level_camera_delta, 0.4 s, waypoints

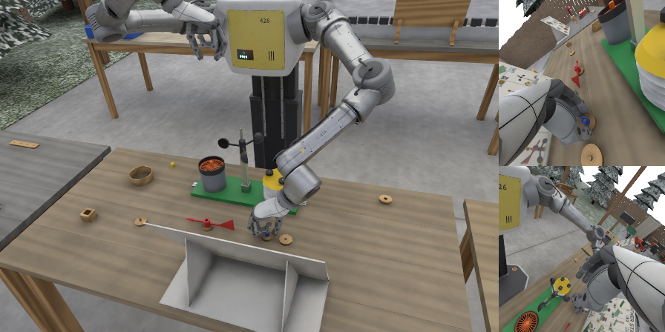R -137 329 984, 1 100 5, 100 0 -6, 30, tips 15 28 134, 25 74 136, 7 74 136, -11 43 71. L -2 820 772, 0 100 0, 100 0 -7, 27, tips 15 -29 134, 25 -73 135, 7 -73 135, -11 -43 72. Base. Camera 847, -4 59 81, 100 7 0

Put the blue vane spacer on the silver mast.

R501500500500500500501t500500500i500500500m500500500r500500500 L501502500500500500497t501498500i500502500m500502500r500501500 B500500500
